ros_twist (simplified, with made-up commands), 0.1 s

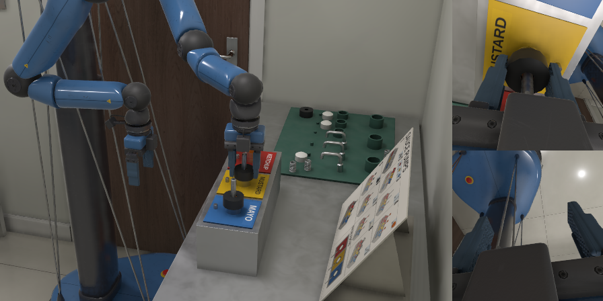R 162 -214 92, 0 0 -100, 0 -100 0, 94. L 461 -263 165, 0 0 -100, -99 -11 0, 49. Base. Camera 736 -1554 925, -21 86 -47, 97 25 1

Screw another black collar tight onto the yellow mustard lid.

right_twist: {linear: {x: 0.000, y: 0.000, z: 0.000}, angular: {x: 0.00, y: 0.00, z: 0.00}}
right_gripper: {position: 0.094}
left_twist: {linear: {x: 0.004, y: 0.001, z: -0.002}, angular: {x: 0.00, y: -0.01, z: -2.04}}
left_gripper: {position: 0.039}
cmd_vel: {linear: {x: 0.000, y: 0.000}, angular: {z: 0.00}}
